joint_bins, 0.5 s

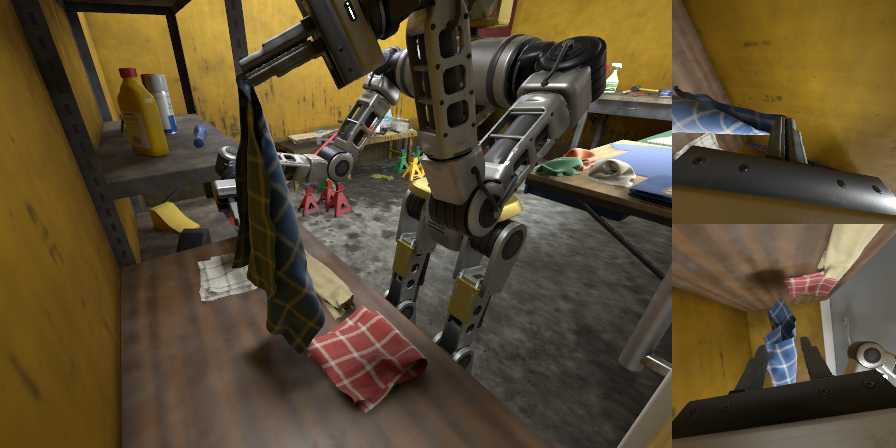R joints 36 2 -4 69 73 -89 -80, 536 -24 988, 6 93 -35, -99 3 -10, 45. L joints 53 5 -5 114 17 -100 -101, 567 165 1260, 88 -24 -41, 33 -33 89, 2. Torso joints 483. Base. Camera 685 517 1269, -46 -76 -46, -85 52 -2

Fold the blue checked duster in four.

137 126 129 112 136 120 126 105 132 142 122 121 144 135 92 5 128 128 128 128
